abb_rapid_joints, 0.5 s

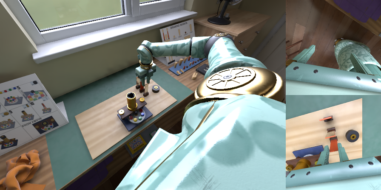R joints 61 78 -68 98 -126 91 8, 427 -477 847, 0 0 -100, -27 -96 0, 27. L joints -19 6 7 122 47 -116 35, 243 297 673, 0 0 -100, 0 -100 0, 110. Torso joints 296. Base. Head -52 49. Camera 130 -62 1328, 40 -52 -76, -79 -61 0
T_ROB_R: MoveAbsJ [61.4,78.2,-67.9,97.8,-126.3,91.1,7.7], vmax, fine, tool0;
T_ROB_R: g_MoveTo 27.0;
T_ROB_L: MoveAbsJ [-19.3,5.6,7.5,122.0,47.1,-115.8,35.3], vmax, fine, tool0;
T_ROB_L: g_MoveTo 110.0;
Set_torso [295.8];
Set_base [0.0,0.0,0.0];
Set_head [-52.5,49.4];

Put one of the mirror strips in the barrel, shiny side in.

T_ROB_R: MoveAbsJ [68.3,80.9,-64.9,101.6,-128.0,103.6,2.7], vmax, fine, tool0;
T_ROB_R: g_MoveTo 19.2;
Set_base [-0.1,-0.1,0.0];
